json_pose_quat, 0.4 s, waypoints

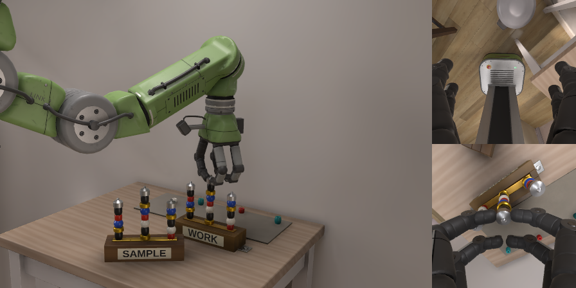R 278 -560 942, 0 0 -100, 96 28 0, 14, tips 18 -15 130, 18 15 130, -18 10 128, -18 -9 128. L 459 -10 987, 0 0 -100, 0 -100 0, 126, tips 18 74 147, 18 -74 147, -18 -74 147, -18 74 147. Base. Camera -658 -377 1253, 96 -18 -23, -18 -98 3
{"right": {"position": [0.278, -0.560, 0.942], "rotation": [0.002, -0.601, -0.799, 0.000], "gripper": 0.014, "thumb": [0.018, -0.015, 0.130], "index": [0.018, 0.015, 0.130], "middle": [-0.018, 0.010, 0.128], "ring": [-0.018, -0.009, 0.128]}, "left": {"position": [0.459, -0.010, 0.987], "rotation": [0.001, -1.000, 0.000, 0.001], "gripper": 0.126, "thumb": [0.018, 0.074, 0.147], "index": [0.018, -0.074, 0.147], "middle": [-0.018, -0.074, 0.147], "ring": [-0.018, 0.074, 0.147]}, "base": [0.000, 0.000, 0.000]}

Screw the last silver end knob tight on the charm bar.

{"right": {"position": [0.268, -0.560, 0.943], "rotation": [0.003, -0.787, -0.617, -0.001], "gripper": 0.000, "thumb": [0.018, -0.012, 0.129], "index": [0.018, 0.010, 0.129], "middle": [-0.018, 0.007, 0.127], "ring": [-0.018, -0.008, 0.127]}}
